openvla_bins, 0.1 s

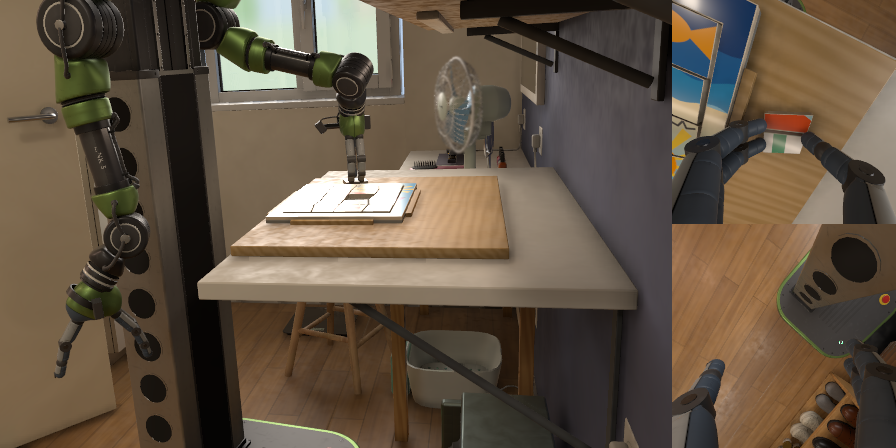R -414 239 1165, 2 93 37, 88 -19 44, 126, tips 0 -75 146, 12 74 147, -12 74 147. L 43 -116 1512, 6 97 24, -9 -24 97, 37, tips 0 27 146, 12 -27 146, -12 -27 146. Base. Camera 1166, -5 -97 -25

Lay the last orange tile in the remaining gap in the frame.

128 128 128 128 128 128 255 128 128 128 128 128 128 128 128 128 128 128 128 128 128 128 34 128 118 124 128 135 126 128 136 126 128 128 128
